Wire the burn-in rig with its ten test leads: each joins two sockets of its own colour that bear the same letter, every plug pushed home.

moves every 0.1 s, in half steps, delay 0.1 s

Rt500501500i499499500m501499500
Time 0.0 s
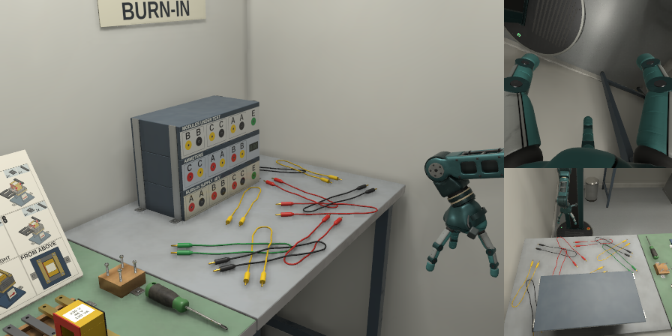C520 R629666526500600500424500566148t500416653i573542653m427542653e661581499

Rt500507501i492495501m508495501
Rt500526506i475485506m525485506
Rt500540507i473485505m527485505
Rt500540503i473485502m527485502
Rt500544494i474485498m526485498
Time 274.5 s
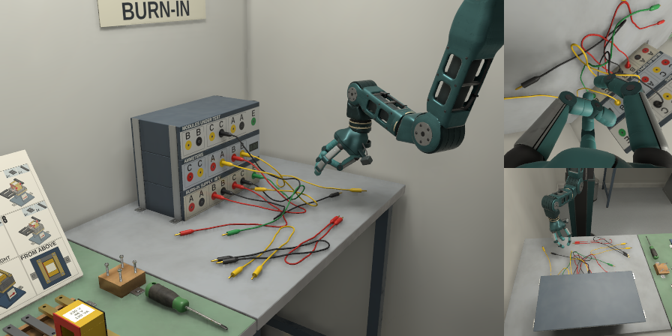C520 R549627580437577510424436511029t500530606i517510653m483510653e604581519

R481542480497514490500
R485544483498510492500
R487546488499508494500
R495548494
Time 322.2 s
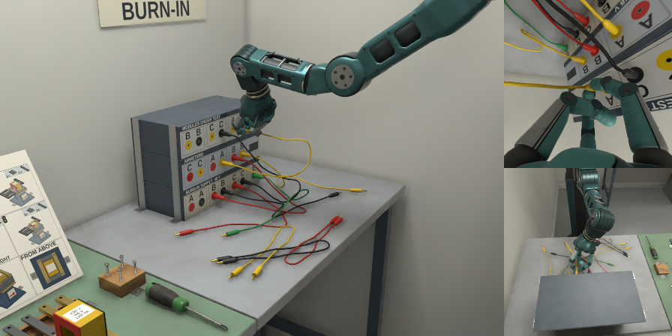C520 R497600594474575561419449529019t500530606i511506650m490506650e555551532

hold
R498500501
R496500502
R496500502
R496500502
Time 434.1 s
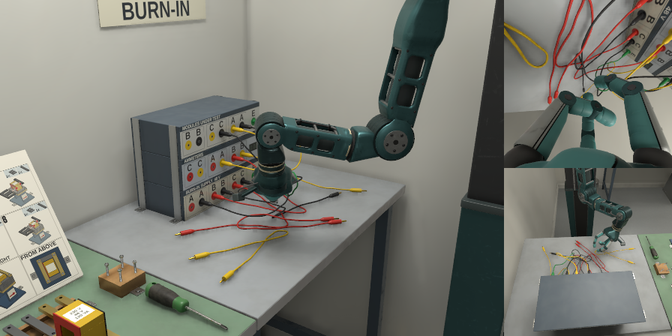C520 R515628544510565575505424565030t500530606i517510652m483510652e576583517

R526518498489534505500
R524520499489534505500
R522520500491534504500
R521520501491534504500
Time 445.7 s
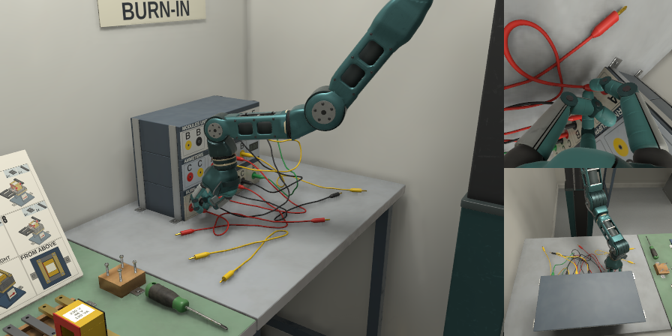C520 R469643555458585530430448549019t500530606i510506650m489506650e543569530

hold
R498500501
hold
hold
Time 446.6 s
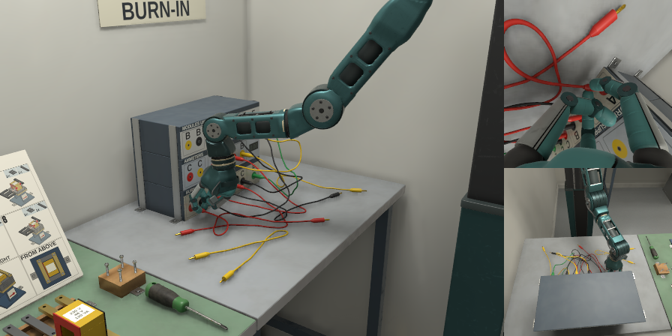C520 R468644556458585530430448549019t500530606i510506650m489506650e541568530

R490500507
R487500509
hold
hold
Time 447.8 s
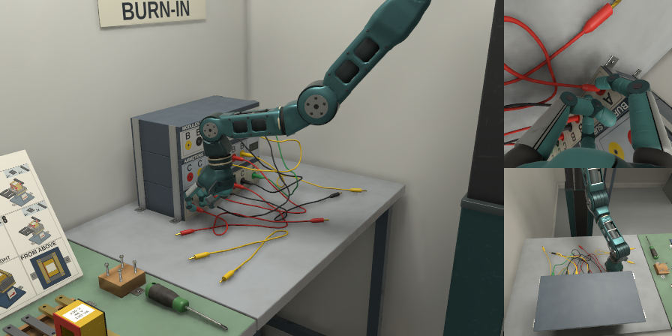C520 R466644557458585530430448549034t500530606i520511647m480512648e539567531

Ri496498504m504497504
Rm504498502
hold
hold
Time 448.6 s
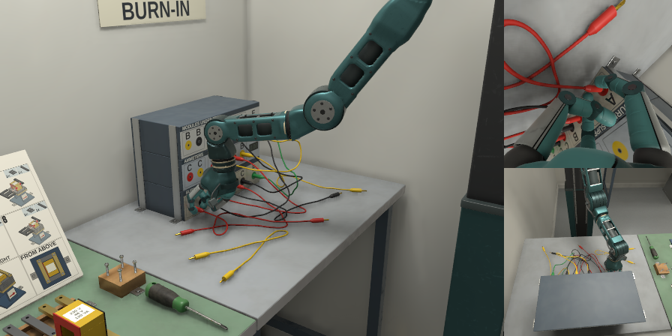C520 R467645557453582533432443547030t500530606i517510652m483510652e544570530

R511504495507500510500
hold
hold
hold
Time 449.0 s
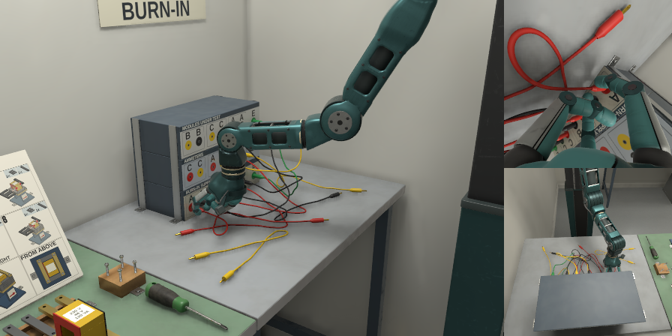C520 R469645555447577537437436544030t500530606i517510652m483510652e551574527

Ri491495500m509495500
Ri479488488m522487487
Ri478487486m522487486
Ri479488484m521488484
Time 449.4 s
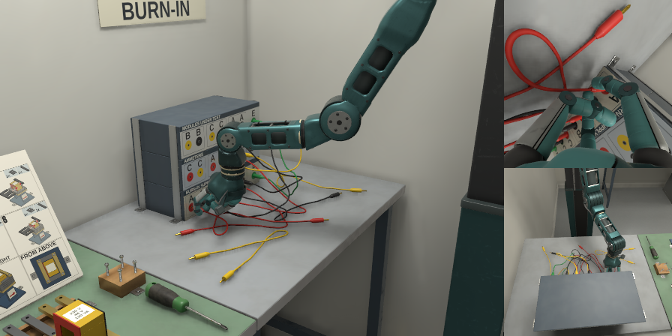C520 R469645556447577537437436544019t500529606i510506651m490506651e551574527

Ri479488484m521488484
hold
hold
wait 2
R487498506
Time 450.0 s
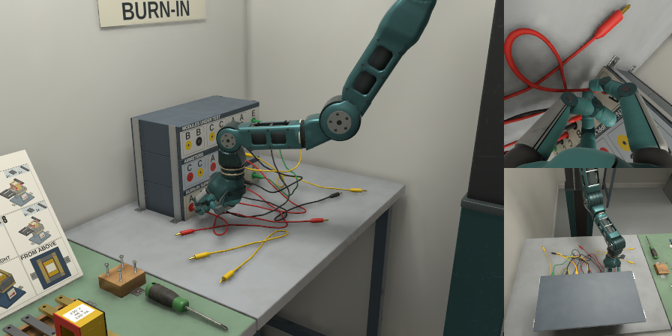C520 R469645556447577537437436544017t500530606i509505649m492505649e551574527

R476496514
R471492517
R466490522
R466492521
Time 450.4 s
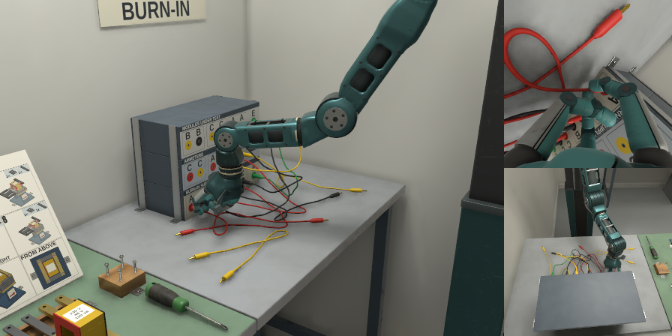C520 R468645556448578536436437544016t500530606i509505649m492505649e548573528

R469496518
R470492517
hold
hold
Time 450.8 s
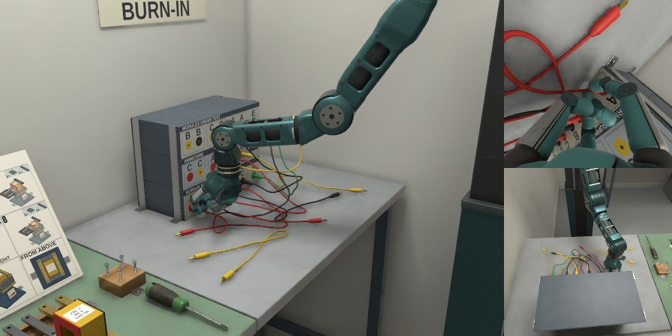C520 R467645557449578536436437544016t500529606i509505648m492505648e546572528

R479494513
R489496505
R495498503
R500500500
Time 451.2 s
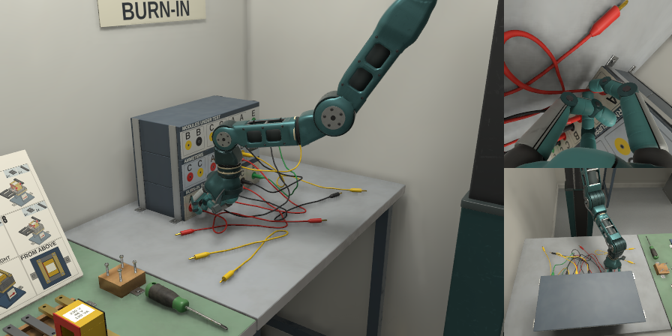C520 R467645557448577536436437544017t500530606i509505649m492505649e547573528

hold
hold
hold
Ri496497495m504498495
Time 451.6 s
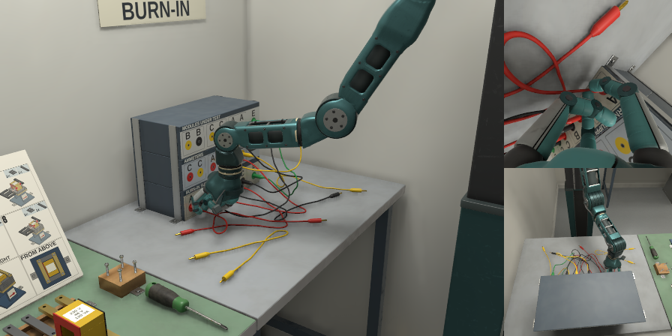C520 R467645557447577537437436544017t500530606i509505649m492505649e549573528

Ri511506499m489506499
Ri511506498m489506498
Ri511506498m489506498
Ri506504502m494504502
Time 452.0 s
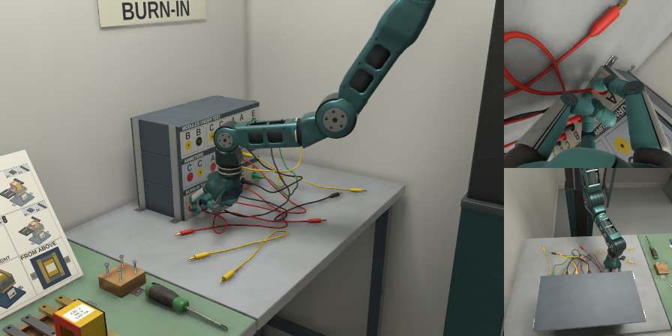C520 R467645557447577537437436544027t500530606i516509647m485509647e549573528

Ri500500505m499500505
Ri496498504m504498504
Ri496498503m504498503
hold
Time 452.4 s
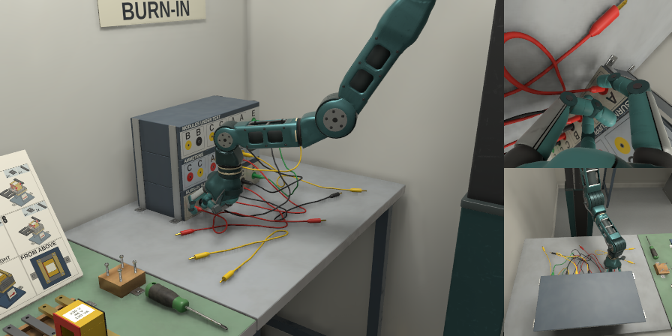C520 R467645557447577537437436544034t500530606i520511651m480511651e549573528

hold
hold
R521466485502500504500
R543434470505502506500
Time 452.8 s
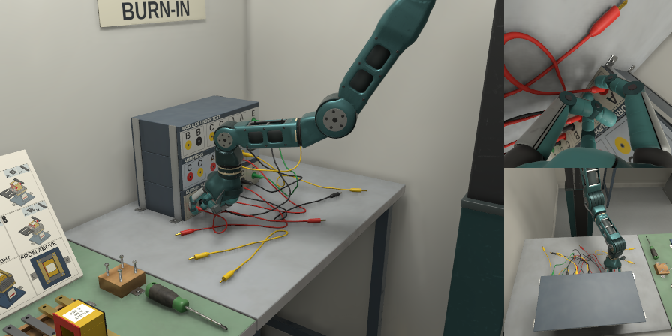C520 R468644556447576537437435544030t500530606i518510652m483510652e549573528

R561436461507512510500
R564452459507524510500
R559466461508532507500
R550478466507536505500
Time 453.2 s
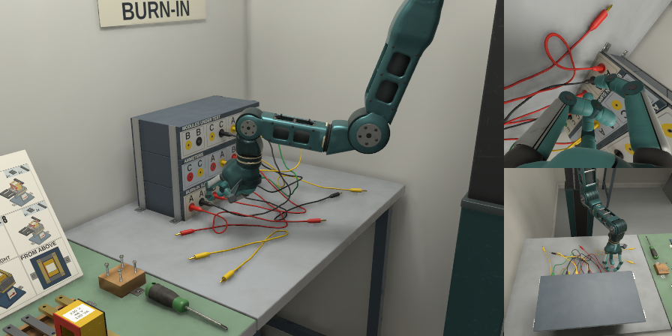C520 R480632548447571547447430547030t500529606i518510652m483510652e565580521

R542488472504538503500
R540494478501536502500
R539496480501536502500
R538500483500536500500
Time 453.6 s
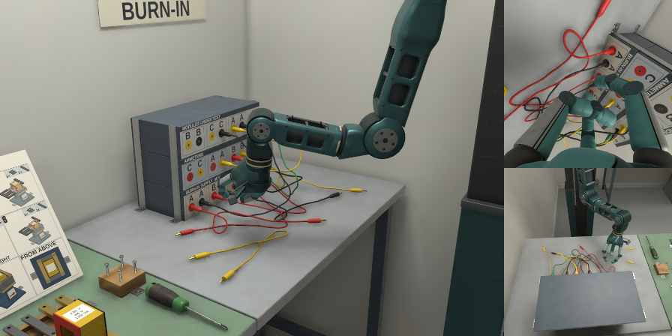C520 R490629543461568561463427558030t500530606i518510652m483510652e572582518

R533502486499536498500
R531504491497536499500
R530506494497538499500
R531506495497538499500
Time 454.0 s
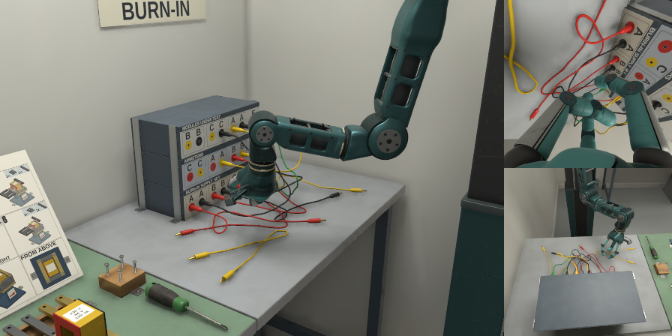C520 R498629540479569569481428566030t500530606i518510652m483510652e572582517

R528506497497536499500
R529506499496536500500
R528506502496536500500
R529508504496536500500
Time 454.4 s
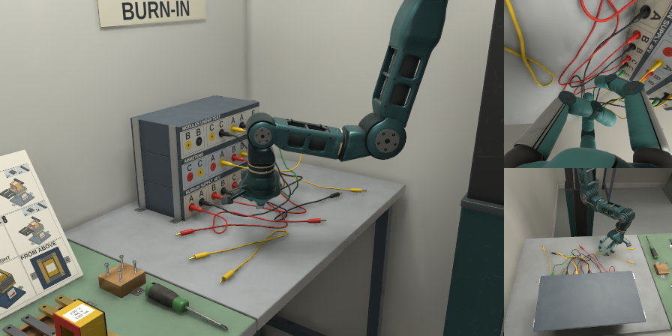C520 R505631540500571570500430571030t500530606i518510652m483510652e571582516

R528508506496536500500
R528508506496536500500
R528508506496536500500
R529508508496534502500
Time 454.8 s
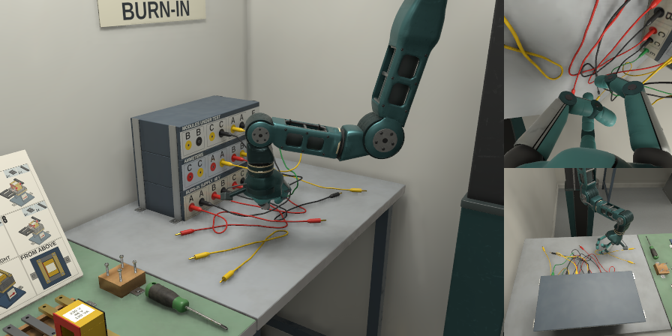C520 R512633541519573565520432571030t500530606i518510652m483510652e571582517

R527508509496534502500
R530510510495536503500
R531512513495536503500
R532512515495536503500
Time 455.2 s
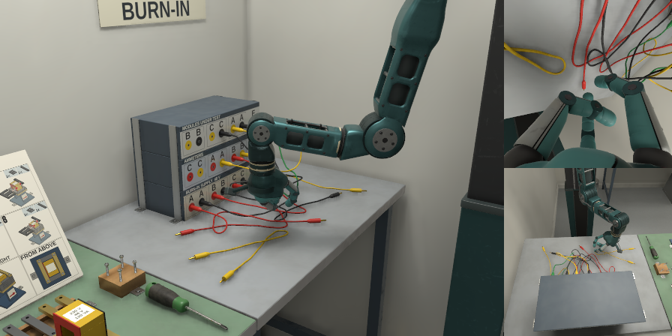C520 R519635542534576556539435565030t500530606i518510652m483510652e572582518

R530512516496536504500
R530514516496536504500
R532516520496536504500
R533516521496534506500
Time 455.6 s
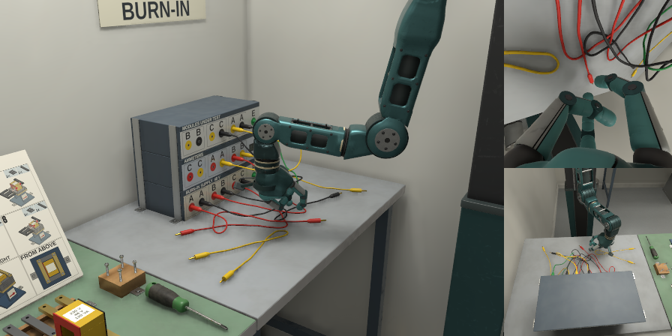C520 R526638546546579541558439554030t500530606i518510652m483510652e575583520

R533516521496534506500
R534516523496534506500
R532518524496534506500
R530518523497532508500
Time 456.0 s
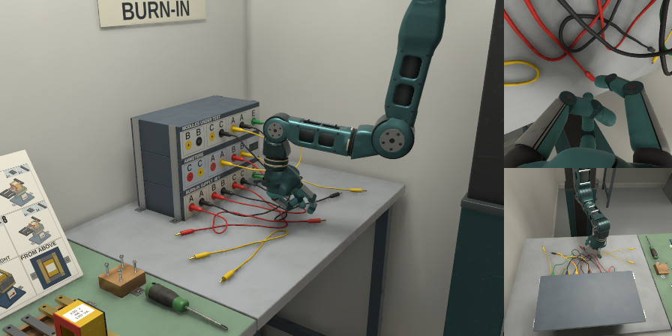C520 R533641550550582528571443540030t500529606i518510652m483510652e579583520

R521512514500520504500
hold
R500500500500500500500
hold
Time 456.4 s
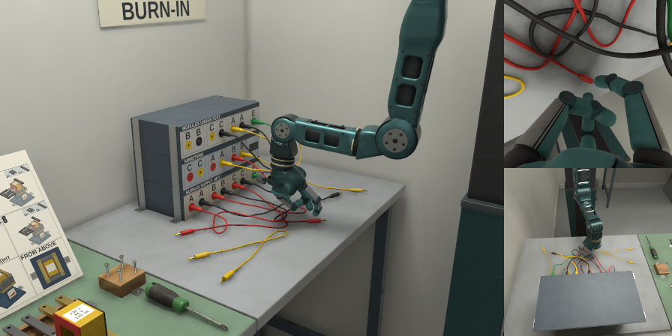C520 R537644553551584519579446529030t500530606i518510652m483510652e582583520

R500502500
R500516500
R500530500
R499528498500498500500
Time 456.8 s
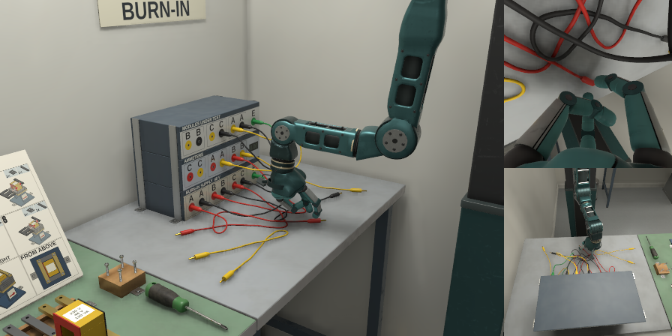C520 R537646552551584519579446529030t500530606i518510652m483510652e582583520

R499518498
R498510501
hold
R500502500
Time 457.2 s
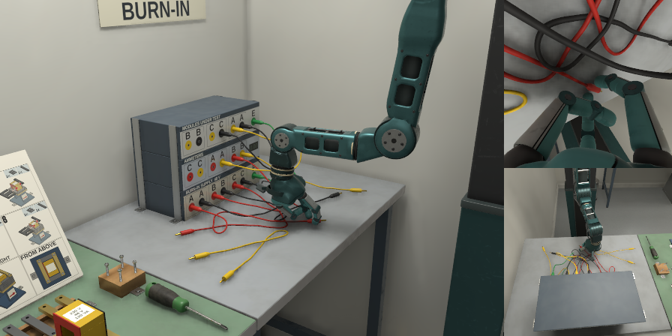C520 R537650552551584519578446530030t500530606i518510652m483510652e582583520

hold
hold
hold
Ri483490494m518490493
Ri478487486m522487486
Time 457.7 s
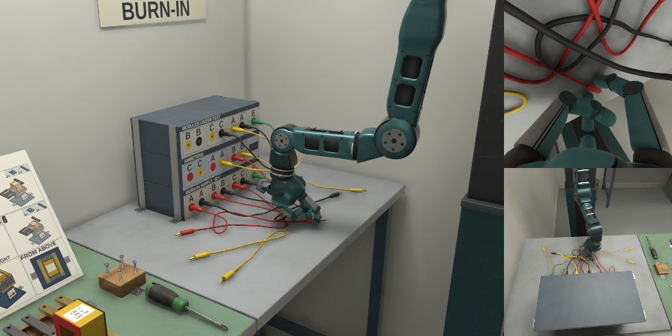C520 R537650552551584519579446530029t500530606i517510652m484510652e582583520

Ri479488485m521488485
Ri479488484m521488484
hold
hold
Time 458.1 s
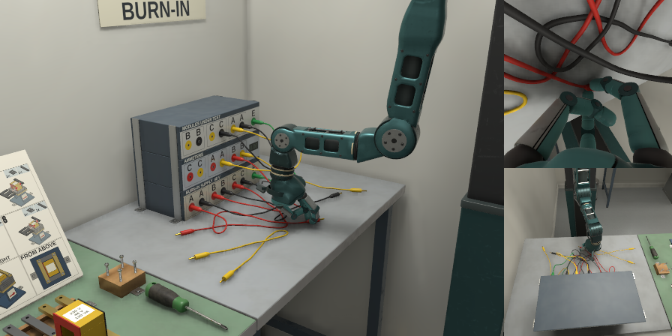C520 R537650552551584519579446530019t500529606i510506649m489506650e582583520

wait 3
R500492500
R498482496502498499500
R487470479502484495500
R477460462504466491500
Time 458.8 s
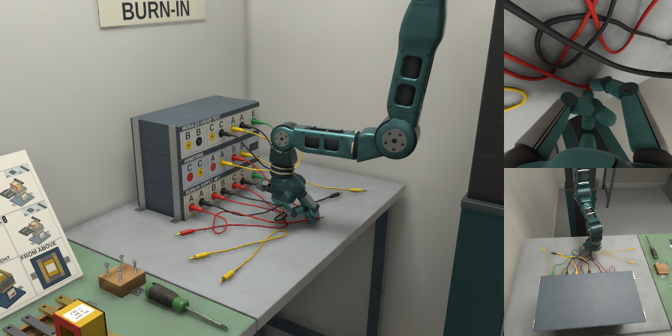C520 R537648552551584520578445530019t500529606i510506649m489506650e582583520

R470456454505456488500
R470458453507454487500
R469466455509454487500
R470476459509452487500
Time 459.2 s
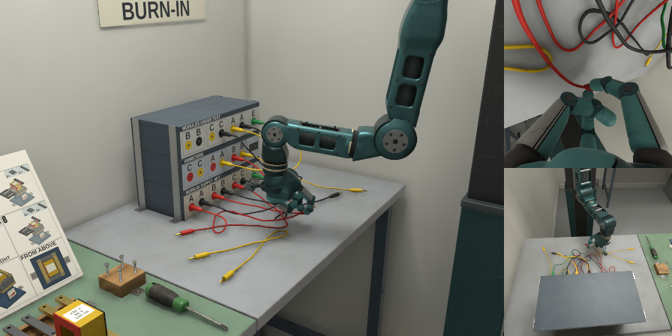C520 R531639543548579539562438549019t500530606i510506649m489506650e579583519

R469482464509452487500
R470484466510454488500
R470486472510454488500
R471488479510454488500
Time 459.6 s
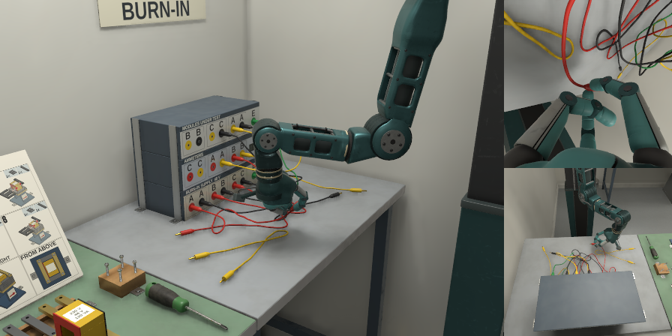C520 R524634536537570561535429561019t500530606i510506649m489506650e574582517

R474490488508452489500
R479488497508452489500
R481488507507454487500
R480488514508454485500
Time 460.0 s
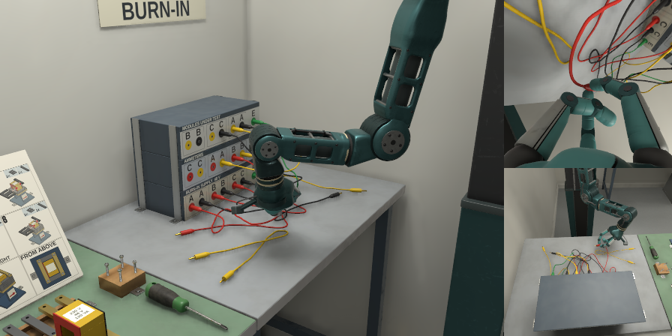C520 R518631533518563576505423563019t500530606i510506649m489506650e573582514

R479488517508454480500
R476488519509456478500
R473490522512458476500
R472492525514460475500
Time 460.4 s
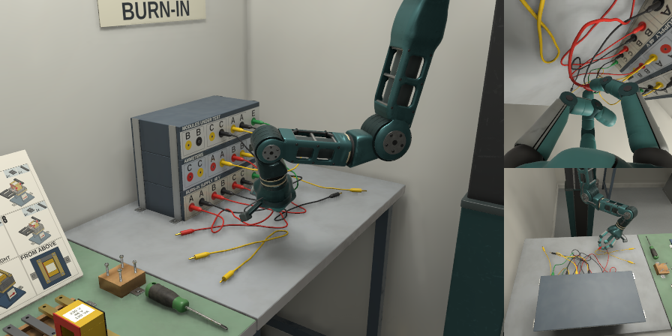C520 R512629537498557582473421555019t500530606i510506649m489506650e573582514

R471490528514460475500
R471490530514460475500
R471490535515460472500
R469488540516462470500
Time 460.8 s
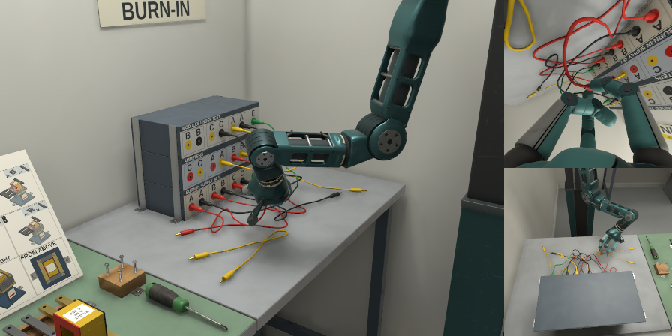C520 R506626543483550585444424533019t500529606i510506649m489506650e570582514

R471488550515466468500
R471488559516472465500
R469488567512478467500
R463492570505488470500
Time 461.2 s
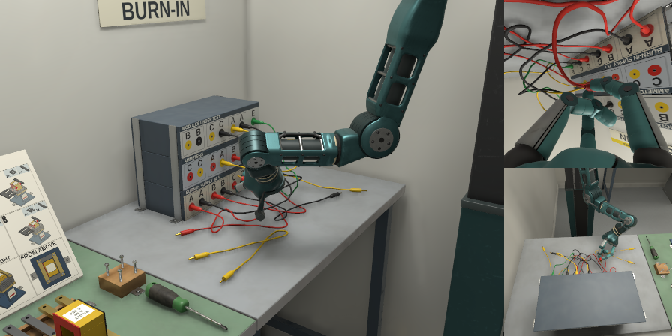C520 R499624554472545585422438507019t500530606i510506649m489506650e566581515

R456494564495502473500
R450494556488512477500
R449498546487518479500
R453500535489518483500
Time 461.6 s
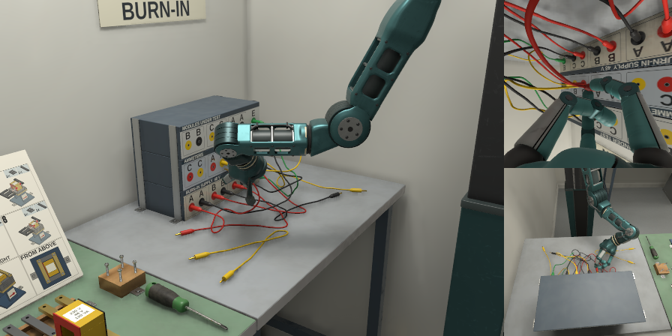C520 R490622568481552583411456508019t500530606i510506649m489506650e550574519

R470498520494512492500
hold
hold
R504500498500500500500
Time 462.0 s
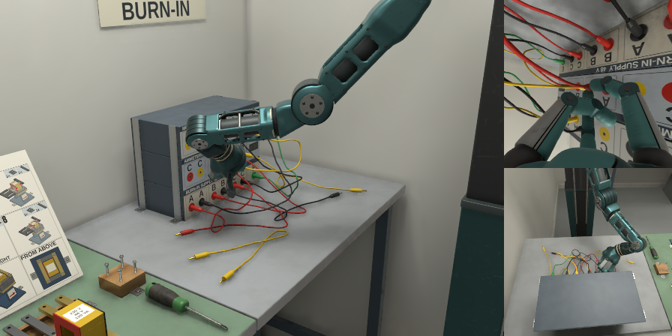C520 R483622573493557582409464518019t500530606i510506649m489506650e534564523

R502500499
hold
hold
R496500502498502496500
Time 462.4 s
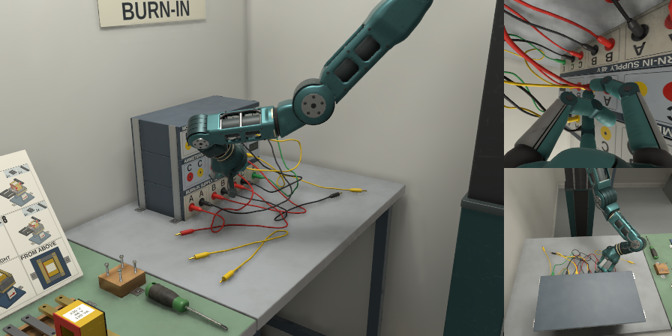C520 R484622573493557582409463518019t500530606i510506649m489506650e534564523

R496498502496504496500
R497498504496504497500
R499500503499502498500
R498500501
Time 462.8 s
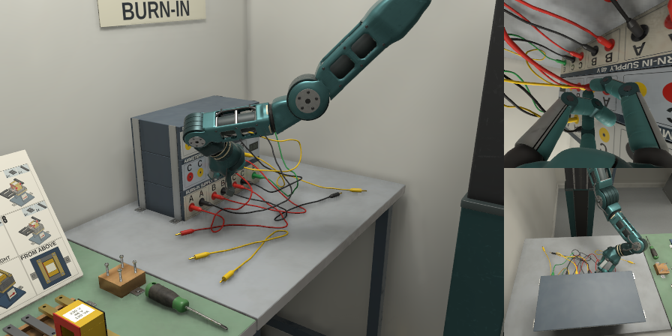C520 R483622574496559581408466521019t500529606i510506649m489506650e531561524

hold
hold
hold
R498500501
R495500503
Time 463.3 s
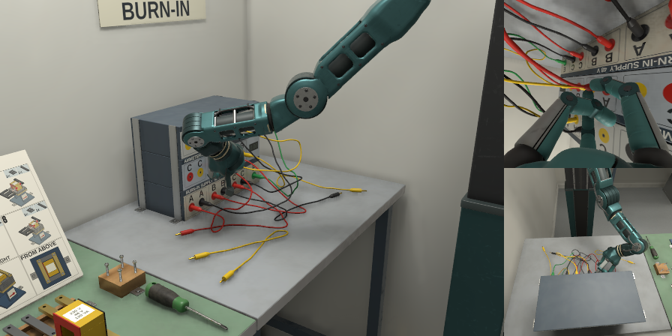C520 R483622574497559581408466521019t500530606i510506649m489506650e531561524

R495500503
R496500502
hold
R499500503
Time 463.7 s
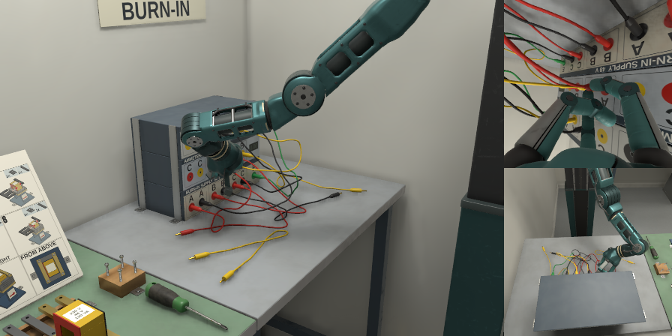C520 R482622574497559581408466521019t500529606i510506649m489506650e529559524

R499500503
R496500502
hold
hold
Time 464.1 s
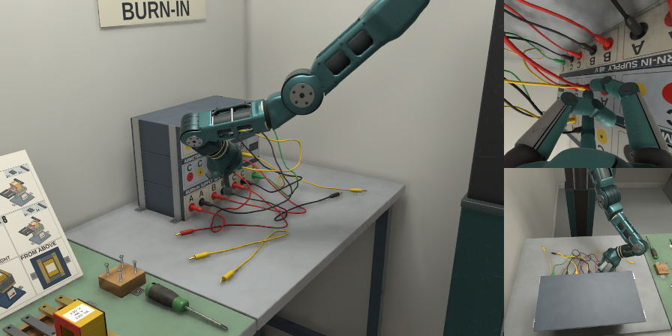C520 R481622575497559581408466521019t500530606i510506649m489506650e528559525

hold
hold
R499500503
R497500504
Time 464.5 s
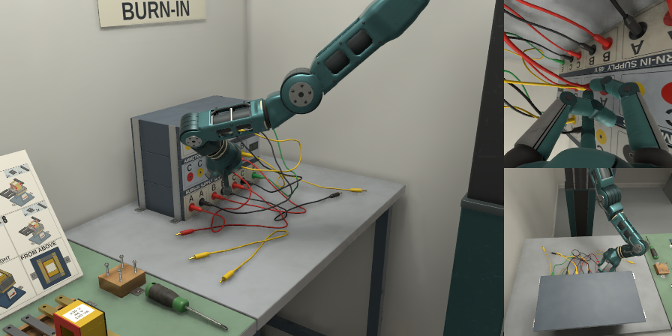C520 R481622575497559581408466521019t500530606i510506649m489506650e528558525

R494500505
R492500506
R490500507
R490500507
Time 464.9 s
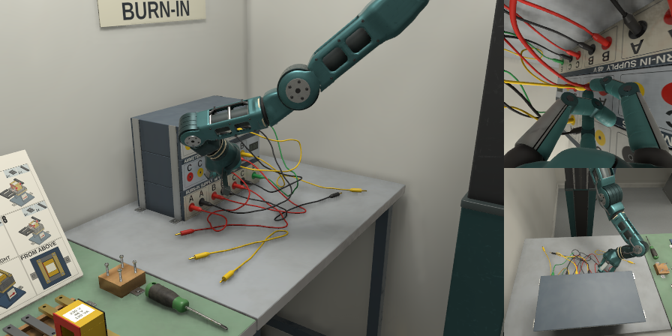C520 R480622575497559581408466521019t500530606i510506649m489506650e526556525

hold
hold
hold
Ri511506499m489506499
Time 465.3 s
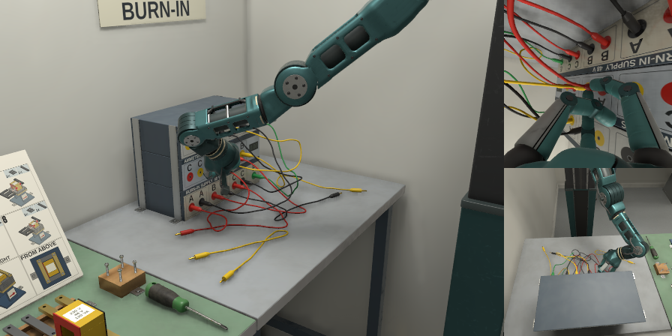C520 R480622576497559581408467521019t500530606i510506649m489506650e525555526

Ri511506498m489506498
Ri511506498m489506498
Ri506504502m494504502
Ri500500504m500500504
